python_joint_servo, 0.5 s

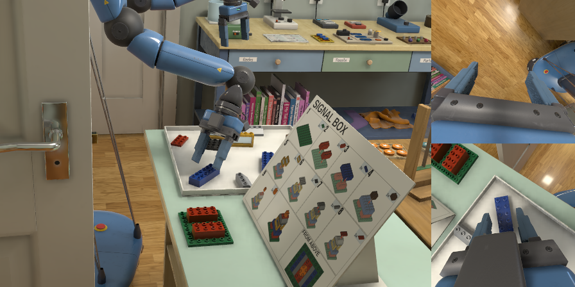R joints 2 18 58 -32 -95 121, 459 -346 52, -31 -51 -80, -86 51 1, 50. L joints 17 13 99 2 -104 120, 521 342 196, 14 0 -99, -68 -73 -10, 94. Torso joints 773. Base. Camera 470 -1627 673, 0 91 -41, 100 3 7
right.servo_j([0.038, 0.319, 1.008, -0.553, -1.660, 2.112])
right.gripper.move(0.050)
left.servo_j([0.298, 0.234, 1.724, 0.041, -1.819, 2.097])
left.gripper.move(0.094)
torso.move(0.773)
base.move(0.000, 0.000, 0.000)

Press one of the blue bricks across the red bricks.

right.servo_j([0.050, 0.338, 0.904, -0.559, -1.576, 2.151])
right.gripper.move(0.010)
